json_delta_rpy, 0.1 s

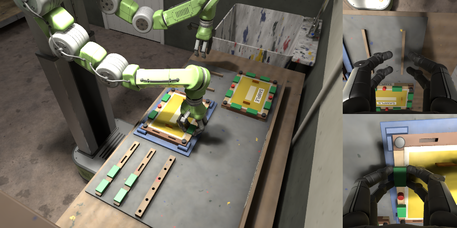R 588 -110 59, 1 0 -100, -100 2 -1, 25, tips 18 -20 146, 18 21 146, -18 21 146, -18 -20 146. L 460 314 130, 0 0 -100, 0 100 0, 30, tips 18 23 146, 18 -23 146, -18 -23 147, -18 23 147. Base. Camera 800 -720 813, -31 62 -72, 89 45 0

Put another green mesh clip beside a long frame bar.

{"right": {"position": {"x": 0.1, "y": 0.0, "z": 1.1}, "grip": 0.24, "thumb": {"thumb_x": 0.0, "thumb_y": -2.5, "thumb_z": 0.0}, "index": {"index_x": 0.0, "index_y": 2.9, "index_z": 0.0}, "middle": {"middle_x": 0.0, "middle_y": 2.9, "middle_z": 0.0}, "ring": {"ring_x": 0.0, "ring_y": -3.4, "ring_z": 0.0}}}
